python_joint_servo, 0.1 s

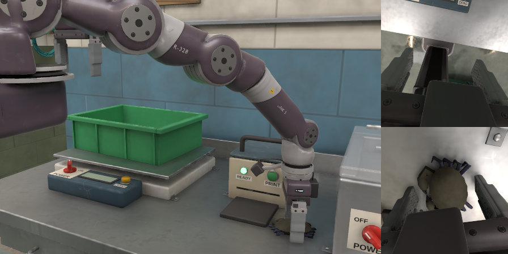R joints 37 100 -2 34 -1 46 34, 488 -509 13, 0 -1 -100, -94 -34 0, 91. L joints -34 21 0 118 0 41 34, 351 -7 362, 0 0 -100, 0 -100 0, 94. Torso joints 939. Camera -300 -651 422, 86 45 -22, 46 -89 0
right.servo_j([0.640, 1.747, -0.029, 0.602, -0.009, 0.809, 0.594])
right.gripper.move(0.091)
left.servo_j([-0.592, 0.360, 0.001, 2.067, -0.001, 0.714, 0.592])
left.gripper.move(0.094)
torso.move(0.939)

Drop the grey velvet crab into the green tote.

right.servo_j([0.641, 1.745, -0.028, 0.604, -0.007, 0.811, 0.592])
right.gripper.move(0.088)
